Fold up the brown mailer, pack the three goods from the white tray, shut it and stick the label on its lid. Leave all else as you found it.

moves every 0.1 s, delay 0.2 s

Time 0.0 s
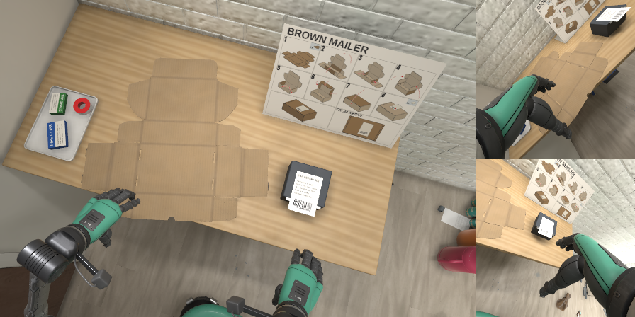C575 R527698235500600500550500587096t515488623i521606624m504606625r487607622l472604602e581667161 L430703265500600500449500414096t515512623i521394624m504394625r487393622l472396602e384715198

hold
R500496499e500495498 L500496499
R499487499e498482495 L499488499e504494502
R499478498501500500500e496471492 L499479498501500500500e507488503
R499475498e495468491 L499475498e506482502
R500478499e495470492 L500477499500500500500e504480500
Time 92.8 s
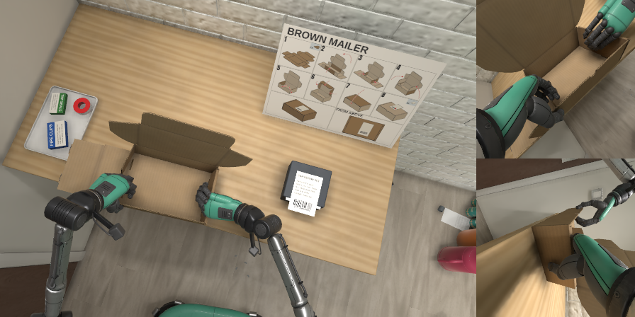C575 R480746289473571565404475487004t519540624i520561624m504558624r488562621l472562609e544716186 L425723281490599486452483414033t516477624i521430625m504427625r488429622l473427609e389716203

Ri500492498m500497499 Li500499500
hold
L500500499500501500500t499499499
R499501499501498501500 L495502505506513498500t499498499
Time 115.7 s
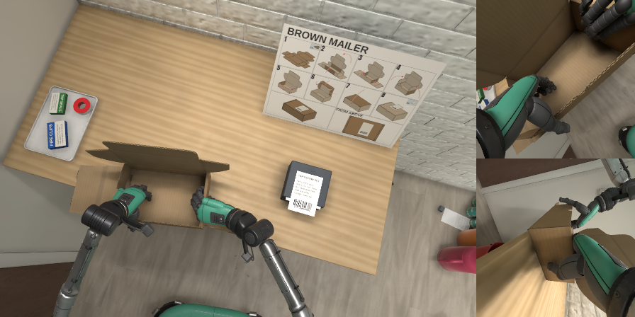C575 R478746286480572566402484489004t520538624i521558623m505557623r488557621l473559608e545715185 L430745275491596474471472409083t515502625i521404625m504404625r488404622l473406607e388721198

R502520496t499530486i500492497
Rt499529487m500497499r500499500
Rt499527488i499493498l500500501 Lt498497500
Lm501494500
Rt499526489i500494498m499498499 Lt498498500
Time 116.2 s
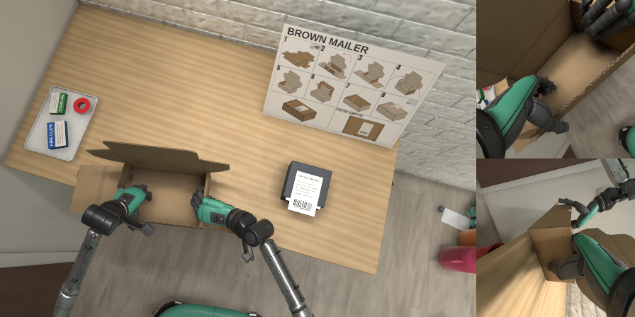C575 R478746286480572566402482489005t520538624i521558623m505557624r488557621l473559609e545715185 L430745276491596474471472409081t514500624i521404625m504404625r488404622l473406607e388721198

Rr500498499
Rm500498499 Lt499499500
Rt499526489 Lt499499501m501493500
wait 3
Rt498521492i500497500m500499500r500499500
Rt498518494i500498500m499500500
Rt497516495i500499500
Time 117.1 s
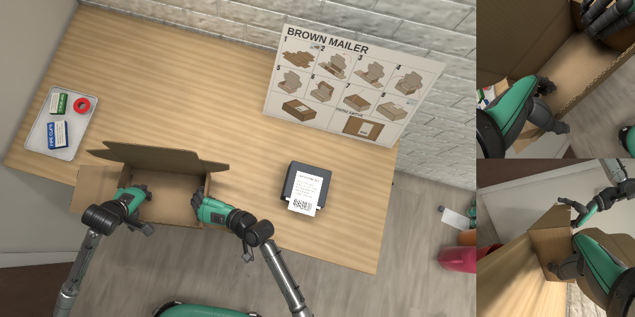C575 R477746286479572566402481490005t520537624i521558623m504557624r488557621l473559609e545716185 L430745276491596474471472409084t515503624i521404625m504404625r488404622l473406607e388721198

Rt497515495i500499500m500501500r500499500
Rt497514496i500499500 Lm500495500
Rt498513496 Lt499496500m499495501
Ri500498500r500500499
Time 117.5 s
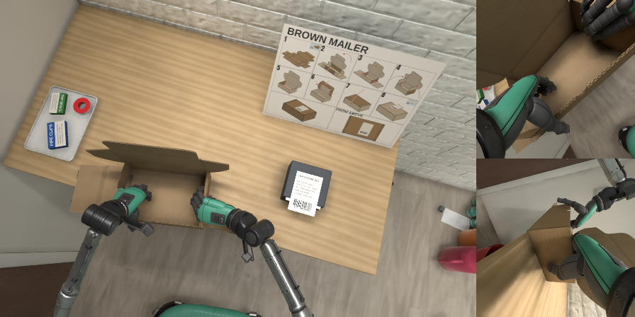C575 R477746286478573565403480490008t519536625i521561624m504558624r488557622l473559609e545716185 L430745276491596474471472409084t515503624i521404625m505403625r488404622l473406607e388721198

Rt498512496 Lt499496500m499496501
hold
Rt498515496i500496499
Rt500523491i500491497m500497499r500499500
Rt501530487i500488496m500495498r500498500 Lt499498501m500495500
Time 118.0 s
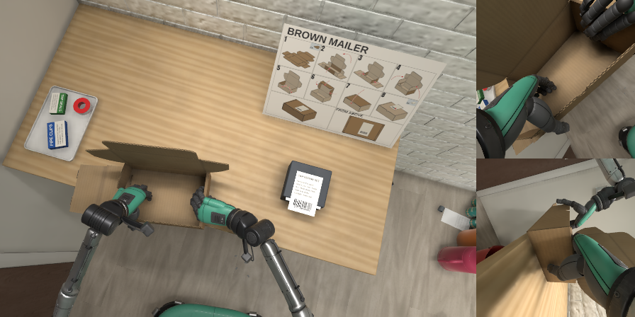C575 R477746286478573564403479490010t518536625i520563625m504558624r488558621l472559609e545716185 L430745276491596474470472409082t515501624i521404625m504404626r488404622l473406607e388721198

R503517497
R502516497r500497499 Lt499498501
R502513498
R502510498
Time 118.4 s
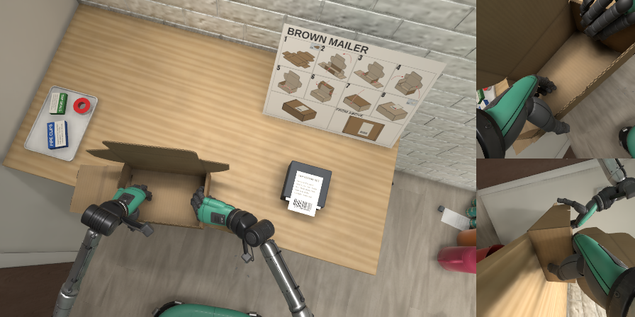C575 R477746286479573565402480490006t518537624i520558623m504557624r487557621l472559610e545716185 L430745276491596474470472409084t515503624i521404625m504404626r488404622l473406607e388721198

R502507498
R501505498 Lm499496499
R501503499 Lt500495500
R501502499
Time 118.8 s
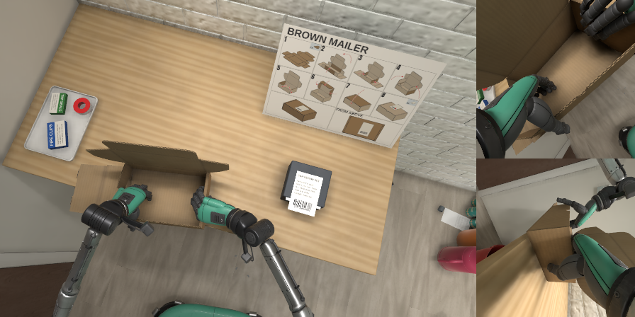C575 R477746286479574564402480491006t518537625i520558623m504557624r487557621l473559610e546716185 L430745276491596474470472409085t515504624i521404625m504404625r488404622l473406607e388721198

Lt500495501m499496500
R501502499
hold
Lm499496501
Lt499495501m499497501
hold
Lt499497501i500498500m499495500r500498500l500496498
hold
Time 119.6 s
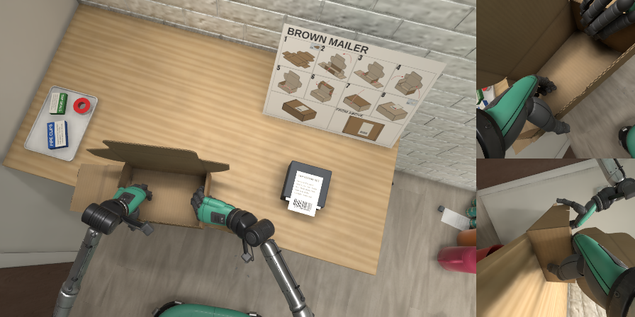C575 R477746286479573565402480490006t519536625i520558623m504556624r487556621l473559609e546716185 L430745276491596474470472409086t515504624i521403625m504403625r488403622l473405607e388721198

L499504501t499497501m499494500r500498500
L499504500
Ll499497499
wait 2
Lt500496500
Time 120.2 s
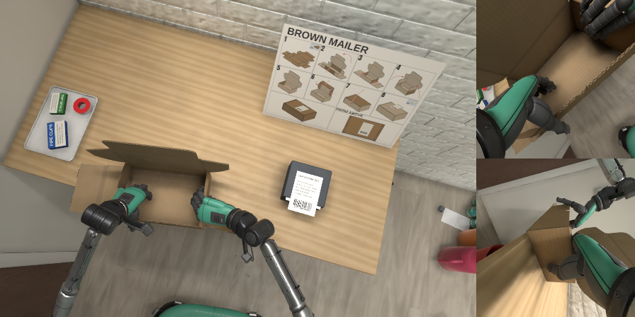C575 R477746286479573565402480490006t519536625i520558623m504557624r487556621l473559609e546716185 L430745276491596473470472409087t515504625i521402625m504402625r488402622l473402606e388721198

hold
Lt500497500
Rt499530487m500498499
Lt499499500
R501505498
R501507498 L500503501
R501508498 L500500500496499501500t499499501
R501509499 L500496500495499501500
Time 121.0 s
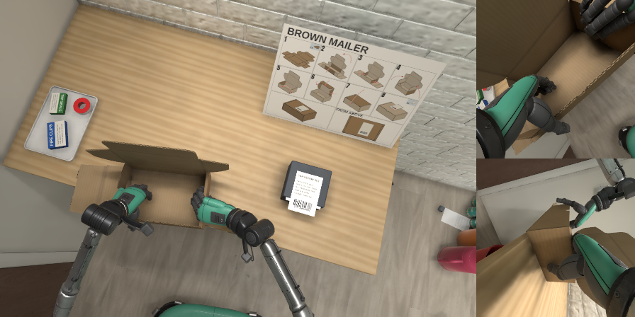C575 R477746286479573565403480490006t519537625i520558623m504557624r487557621l473559610e545716184 L430745276491596474470472409085t515503624i521402625m504403625r488402622l472402606e388721198

R501509499 L500491500493499502500t499499501m499494501
L500488499492498502500
Rt499528487m501496498 L501485501491498502500m500497500
L502485504490499502500t500495501i500503501m501500500r500504500l500503502
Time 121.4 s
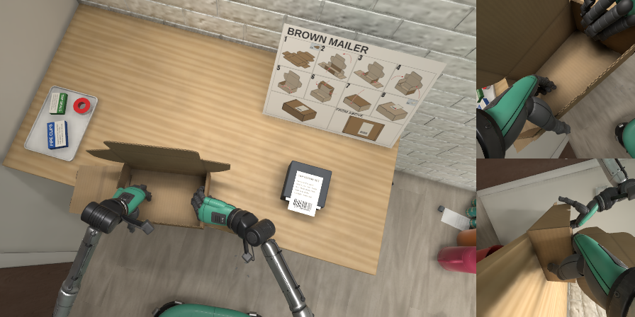C575 R478746286477573565403479490005t518538624i520558623m504557624r487557621l472559610e545716184 L430742275489594468472466410089t515504625i521402625m503400626r488402622l472402606e390719201

L504486508491500502500t500487501i500507501m501504499r500505500
L505488512493500502500t500479501i500511501m501507500
Ri500491497 L506493518495500501500i500509501m500506500
L506498524t501508499i500492499m500499500r500495500l500497499
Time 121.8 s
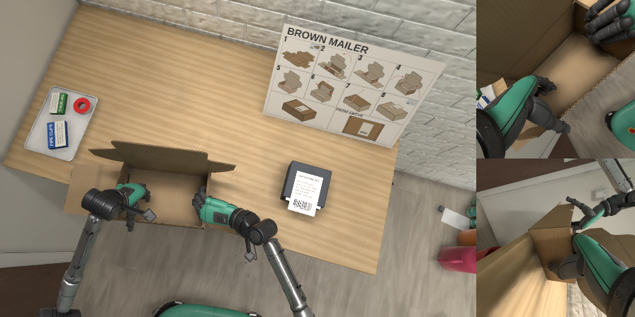C575 R478746286475572565403477488004t518539624i520559623m505557624r487556621l473559609e545717184 L431736276487589457475455414080t515499625i521408626m504401625r488406622l472405607e395712207

L507505523t502513499i500489499m500498500r500495500
R496508498t499529487m500499500r500501500 L506511519t503510499
L504517511t502499500m500498500r500496499
L502520506t502490503m500498500
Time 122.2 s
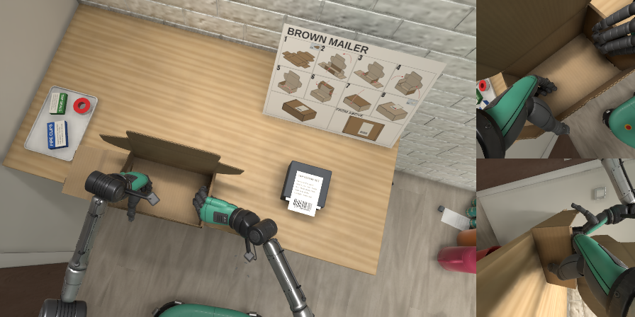C575 R478746286477573565403478490005t518537625i520558623m505555623r487555620l473559609e545716184 L433735283487588454475453416095t514514622i521403626m504404625r488404622l472402606e401706212

L501521502t502485504m500497500
L502521502t503484504
Rt500532486i500493498m500498499r500499500 L503519502t504481504r500501500
R502509496 L504516503t505480504
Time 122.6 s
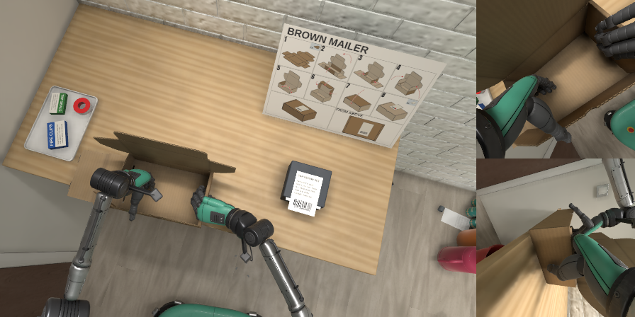C575 R477746287480573565402481491008t519534625i520558623m505556624r487556620l473559609e545716185 L432741284487588454475453416096t512516621i521402626m504403625r488401621l472402606e401707211

R501508495 L504513503t506480504
R501507495 Lt506479504
R500505496 Lt506477504
R500504496 Lt506475504
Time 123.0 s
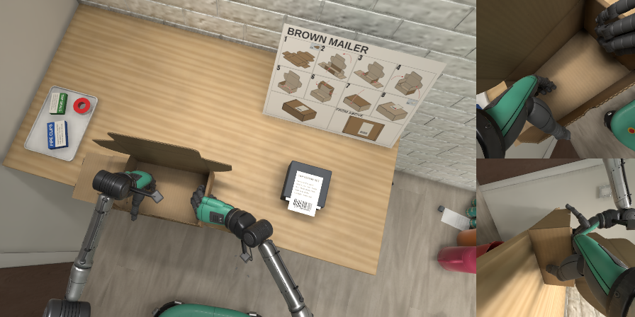C575 R478745287482572567402483491009t520533625i520559623m505556624r487555620l473559609e545715185 L433743284487588454475453416096t513513622i521402626m504402625r488402621l472402606e401708211

R500503496 Lt506474504
Lt507472503
Lt507472503i500500499
Lt506472503
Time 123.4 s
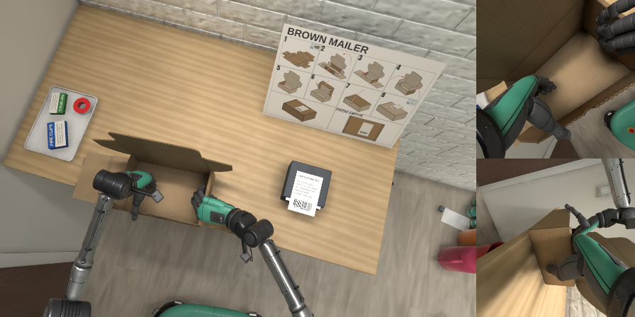C575 R478745287481573566402482492010t520533625i520559623m505556624r487555620l473559609e545715185 L433743284487588454474452416096t514512622i521402626m504401625r488402621l472402606e401708211

Lt506473503m500501500
hold
Rt501539482i500489496m500497498 L503512503t505472503i500500501
Rt503547475i500485494m500494497 L502505499501502501500
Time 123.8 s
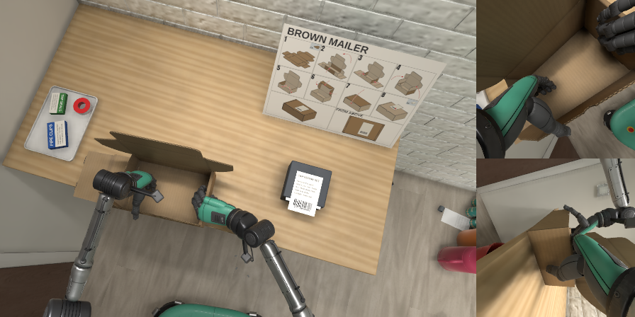C575 R478745287480573566402481492010t519532626i520559623m505556624r487555620l473559609e546716185 L433743284487588454475452416092t515508623i521402625m504402625r488402621l472402606e401708211

Rt503548473i500484493 L501497495501504501500t505471503
Ri500486494 L501490494501505500500t505472503
R498503496502492505500i499489496 L501485496501504500500
R497504496502491504500 L501485499500503500500t502481501
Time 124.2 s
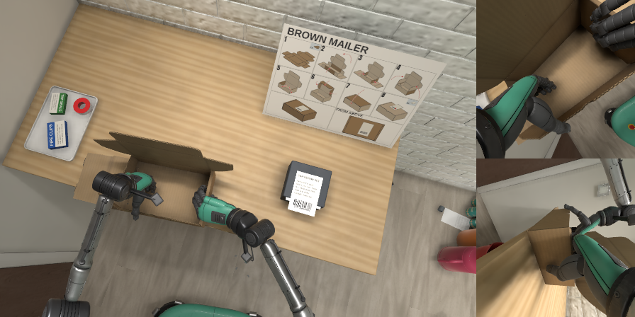C575 R479745287481573566402481492005t519534625i521555622m505553623r487555620l473559609e546716184 L433740282484588455471452417081t518498625i521402626m504402625r488402621l472402606e399709210

R496504496502491503500 L502486503t500486500
R495504496502492502500 L503489507t498491500
R495504496502492502500t504545474i500488495 L503493511t496495500
R495505497503493502500 L504498513t496497500
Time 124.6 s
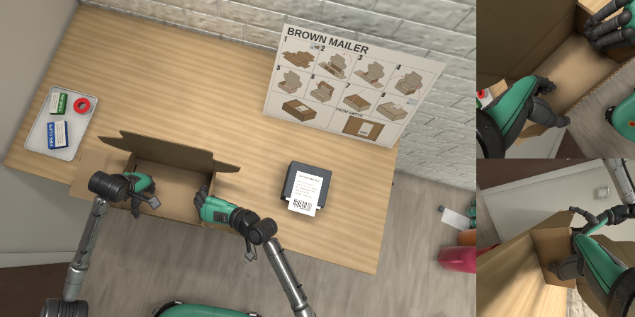C575 R479745287478573564403481488004t519536625i520556623m505553622r487555620l473559609e545715185 L433734282483588456468452418074t520491626i521402626m504402625r488402621l472402606e400707212

R496505497503493501500 L505500514t495498500
L504501512t495496500
L502502509t495494501
Rt502545474m500499500 L501502506
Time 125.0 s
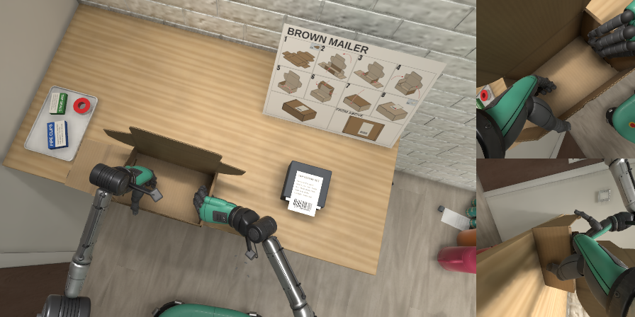C575 R479745287478573564403483486003t520535625i519556622m505552622r487555620l473559609e545715186 L435733286483588455469452418086t517503625i521402626m504402625r488402621l472402606e403703214

hold
Lt496487502
Lt496486502
Lt496485502
R497505497500495502500 L498508500500499500500t496484502
R498505498499497501500 L496514498501497499500
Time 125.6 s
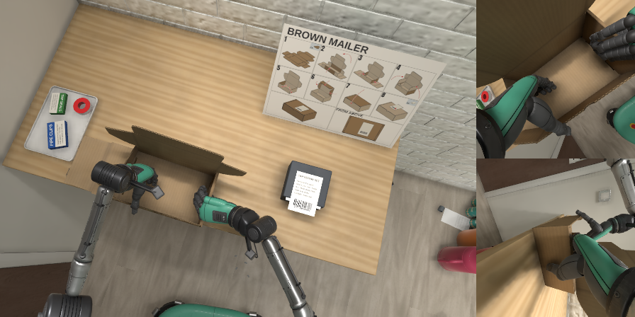C575 R479745287478574564403483486003t520535625i519556622m505552622r487555620l473559609e545715186 L435733287483588456469452418090t515507624i521402626m504402625r488402621l472402606e404702214

R498505498498498501500 L494517496501496499500t498485502
R500505499497498501500 L494517495501496499500
R501505499496497501500 L496516494502497500500
R501505500496498501500 L497515494502498500500t501488501
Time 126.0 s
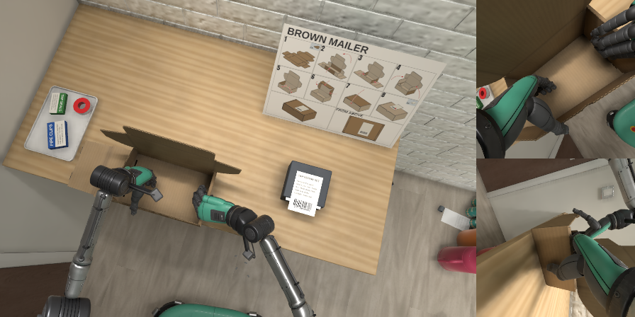C575 R478746287482577561402485490004t518536625i519556622m505553623r487555620l473559609e544713187 L433737285486589456472454416086t512503624i521402626m504402625r488402621l472402606e400707211

R501505500496498502500 L497513494502499499500t501490501
R501505500495499502500i501486494m500495497 L498512494502500499500t501492501
R501506500495499502500 L498513494t502494501
R500507500494499501500 L499511495501500500500t502495501
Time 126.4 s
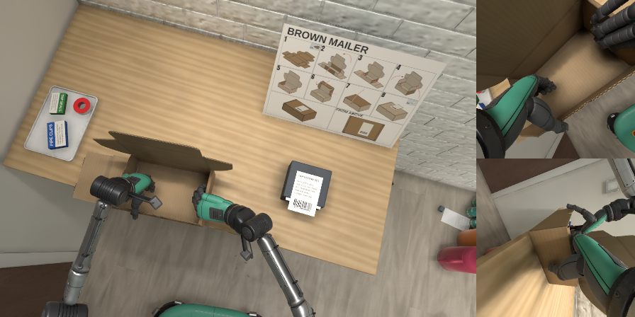C575 R479746287486580558401487493004t516537624i519557623m504555624r487555620l473559609e544711188 L432742282487590459474457414082t513499625i521402626m504402625r488402621l472402606e397713207

R500509500494500501500t507541475i501484493m500493496r501498499 L499508497t502496501
R500510500495501501500 L499509497t502498501
R500511500495501500500t508540476r501496499 L499509498t502500501
R499512500 L499510499t501501500
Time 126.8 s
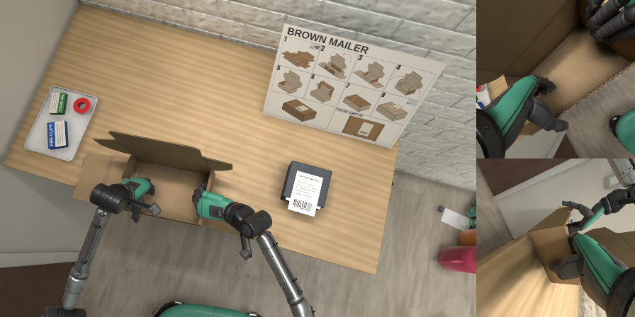C575 R479746287488583554401488496003t516539624i520558623m504557623r488556620l473559609e543710190 L432744280488592462473460412081t514498625i521402626m504402625r488402621l472402606e395715205

R499512500496500500500 Lt501501500i501501500
Rt506540475i499484493m501493497r500498499 Lt501501500
Lt501502500i501501500
Lt500502499i501501500
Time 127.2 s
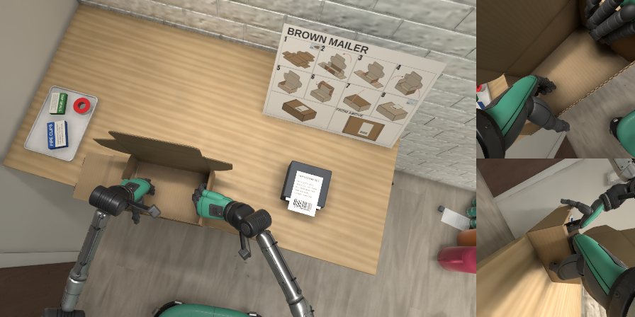C575 R479746287489585552401488498003t516539624i521559623m503557623r488556621l473559609e542710190 L432744280489592463473461412083t515500625i521402625m504402625r488402621l472402606e395715205

Rt507539476r500496499 L499508498
L500500498495503501500t500501499
L502492498494505502500
Rr501497499 L502484500494505502500
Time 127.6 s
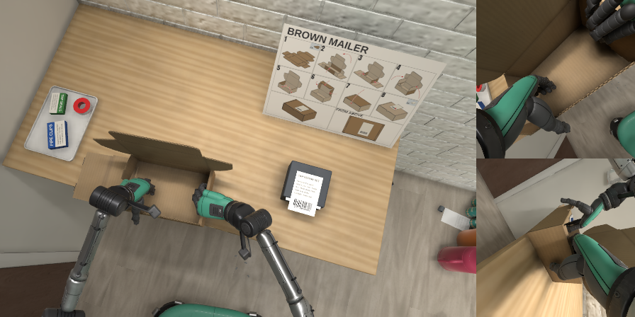C575 R479747287488585551401488498003t514540623i519559623m504558623r487557621l473559609e542710190 L432744280488592462472460413086t516503624i521402625m504402625r488402621l472402606e395715205

L502480502496504501500
L501481503496502501500
L500483503496501501500
L500489503
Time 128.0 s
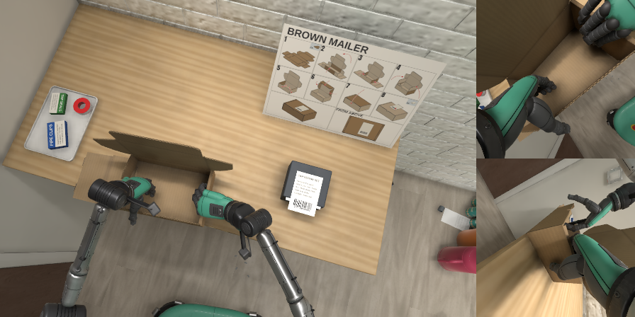C575 R479747287488585551401487498003t514540623i519559623m504558623r488557621l473559609e542710190 L433736279484589457469454417086t516504624i521403625m504402625r488402621l472402606e397710209

hold
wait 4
L499502503
L499503503
hold
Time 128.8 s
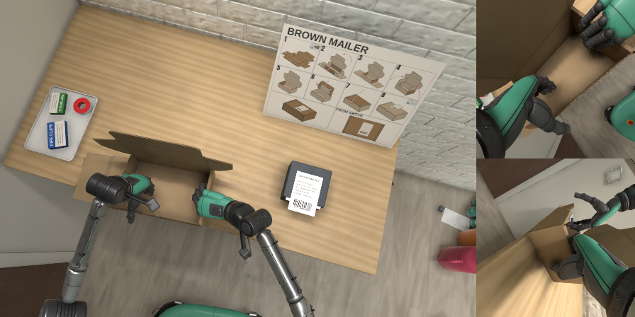C575 R479747287488585551401487498003t514540623i519559623m504558623r488557621l473559609e542710190 L433733280483588455469452418086t516504624i521403625m504402625r488402621l472402606e399708211

hold
hold
L503502511
L506502521
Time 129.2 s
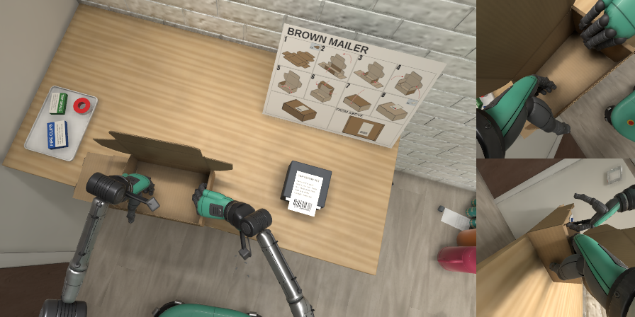C575 R479747287488585551401487498003t514540623i519559623m504558623r488557621l473559609e542710190 L433734280483588455469452418086t516504624i521403625m504402625r488402621l472402606e399708211

L507503524i500499500
L507505522
L505510517
L503514512
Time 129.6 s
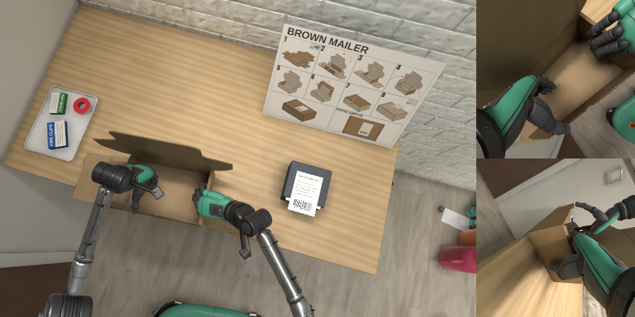C575 R479747287488585551401487498003t514540623i519559623m504558623r488557621l473559609e542710190 L436735288483587455469452418087t516504624i522402625m504402625r488402621l472402606e405701215

L501518507
L500518504
L499517501
L499514500
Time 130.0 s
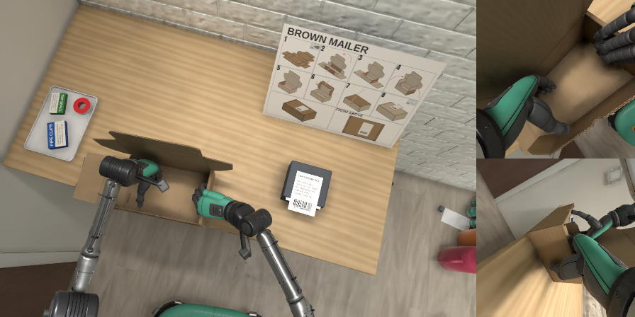C575 R479747287488585551401487498003t514540623i519559623m504558623r488557621l473559609e542710190 L437741291483588455469452418087t516504624i522402625m504402625r488402621l472402606e409699216

L499512500
R499509500 L499513499
R499508500 L498513498i500498500
R499506500 Lm500498500
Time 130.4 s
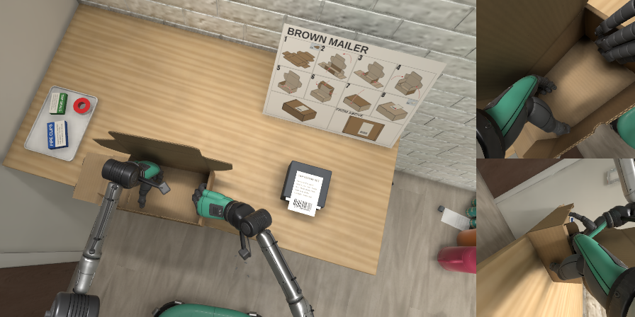C575 R479747287489585551401488498003t514540623i519559623m504558623r488557621l473559609e542710190 L437743292484589457468454417085t516504624i521405626m504404625r488402621l472402606e408701215

R499504500499499500500
R499502500 Li500495499m500497500
Li500494499m500496500
Li500493499
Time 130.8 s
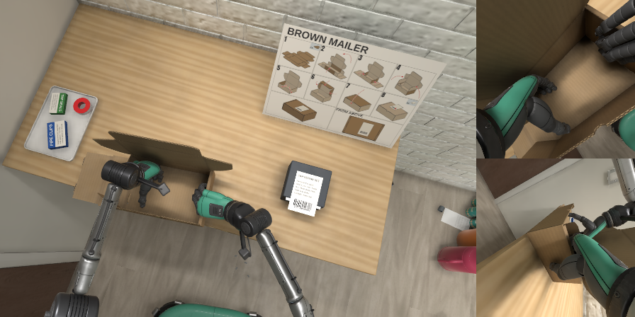C575 R479746287489585551401488498003t515540623i519560623m504558623r488557621l473559609e542709190 L437744292484590458468456416083t516504624i521406626m504404625r488402621l472402606e407702215

Li500492498
Li500491498m500495499
Lt499502501i500490498m500493500r500499500l500498499
L497512496497500501500t499506500i500487498m500488500r500494500l500495497
L497512494499500501500i500486497m500487499
L496512494499500501500i500484495m499486499
L496511494499500501500i500483494m499487499
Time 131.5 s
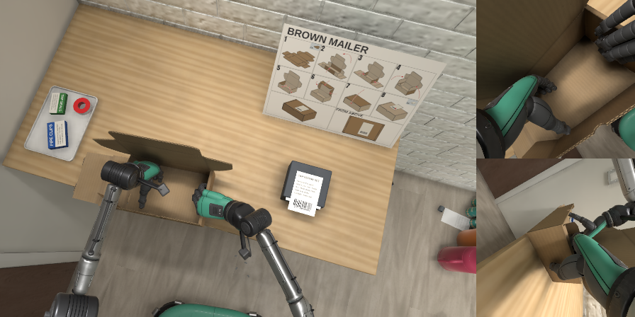C575 R479746287489585551401488498003t515541623i519560623m504558623r488557621l473559609e542709190 L437743291485590459467457416090t515508624i521404627m504402625r488398621l472400605e405704213

L497511495498499501500m499487499
L497511496498499501500t501501500i500491496
L497511497i500497499
L497511497497500501500i500503501m499488500
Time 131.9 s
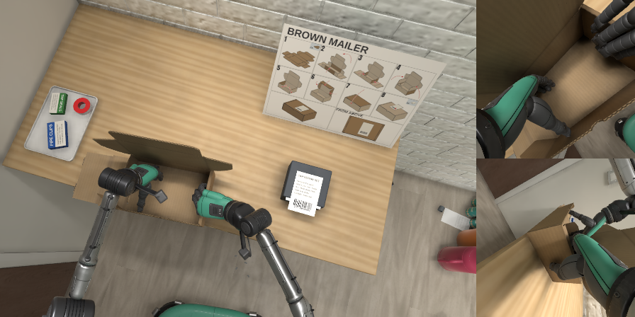C575 R479746287489585551401488498003t515541623i519560623m504558623r488557621l473559609e542709190 L436744290486592463467460414096t514509624i521391622m504397624r488396621l473400605e403708211

R499502500 Li500507504
Lm499487500
Li500504502
hold
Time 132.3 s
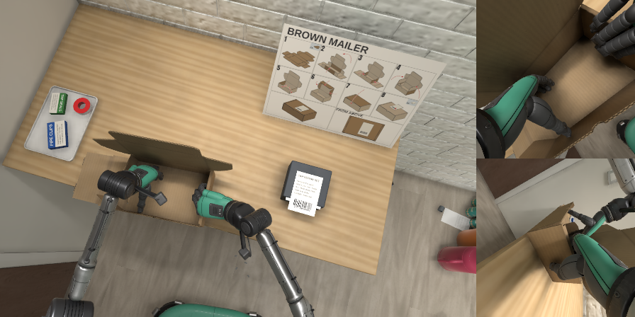C575 R479746287489585551401488498003t515541623i519560623m504558623r488557621l473559609e542709190 L436744290486593465467462414096t515510624i521393623m504397625r488396621l473400605e402709211

hold
R499505500 L498511499
R499507500 L498509499m498486498
R499509500e501500500 L499504501494500501500
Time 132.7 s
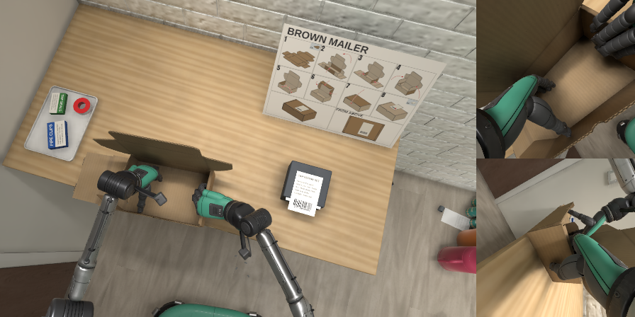C575 R479746287489585551401488498003t515541623i519560623m504558623r488557621l473559609e542709190 L436744290486593465467462414096t515510624i521396625m504397625r488396621l473400605e402709211

R499510500 L500499504493500501500
R499510500 L501493505494499502500
L501488504495499502500
R499510499 L500484502496500501500m500499500
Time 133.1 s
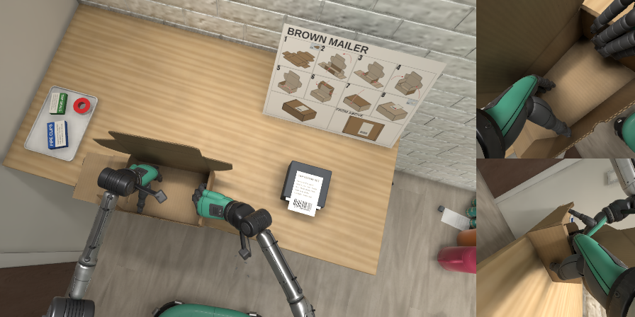C575 R479747287488585551401488498003t515540623i519560623m504558623r488557621l473559609e543709190 L436742290485591461467458415096t515510624i521396625m503390625r488396621l473400605e405705213

L498483498497500501500m501509501
L495488491m501511501
L493493484500500500500m501509501
L491499480501500499500
